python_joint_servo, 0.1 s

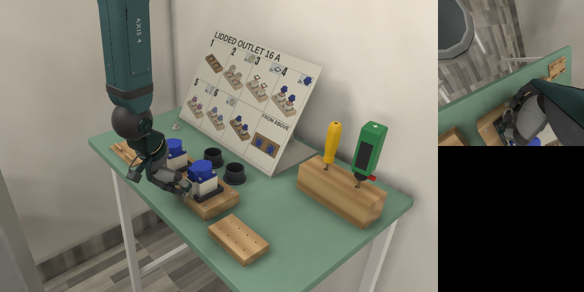R joints 65 67 116 -29 -99, 214 -410 47, -35 -64 -68, 78 20 -59, 7, tips 18 30 107, 18 62 108, 6 44 70. Torso joints 838. Base. Camera -430 -175 608, 76 -37 -54, -44 -90 1
arm.servo_j([1.130, 1.174, 2.028, -0.514, -1.723])
arm.gripper.move(0.007)
arm.move_thumb(0.018, 0.030, 0.107)
arm.move_index(0.018, 0.062, 0.108)
arm.move_middle(0.006, 0.044, 0.070)
torso.move(0.838)
base.move(0.000, 0.000, 0.000)

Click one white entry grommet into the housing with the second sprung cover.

arm.servo_j([1.130, 1.153, 1.981, -0.369, -1.656])
arm.gripper.move(0.005)
arm.move_thumb(0.018, 0.031, 0.106)
arm.move_index(0.019, 0.059, 0.107)
base.move(0.000, 0.000, 0.001)
